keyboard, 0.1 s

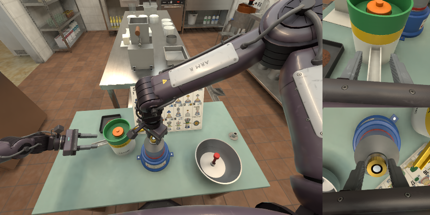R -32 507 265, 0 100 0, -77 0 64, 41. L -330 589 293, 82 50 29, 34 0 -94, 48. Base. Camera 717, 0 75 66, 100 0 0

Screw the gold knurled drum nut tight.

R> q12
